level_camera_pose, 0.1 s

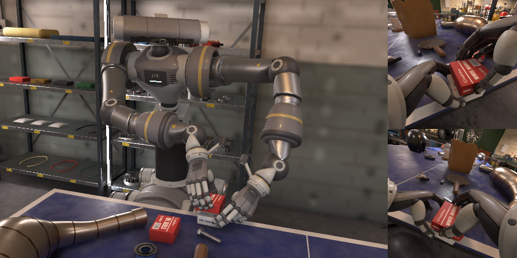R 70 422 843, 42 88 -22, -31 -8 -95, 60, tips 12 3 104, 18 75 105, 4 75 105, -11 75 102, -24 74 91. L 95 464 833, -61 76 20, 31 0 95, 59, tips 13 -3 105, 20 -75 105, 5 -75 105, -8 -35 47, -18 -35 43. Camera 481, 1 26 97, 100 -5 0
R517606461542588478469492405060t500500500i500500500m500500500r500500500l500500500 L524616458439576520531500595059t500500500i500500500m500500500r500500500l500500500

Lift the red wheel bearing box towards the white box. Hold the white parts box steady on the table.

R518607461542588477469491405045t500530496i500487500m500494499r500496500l501498501 L524616458439576520531500595045t502471497i499515499m499514498
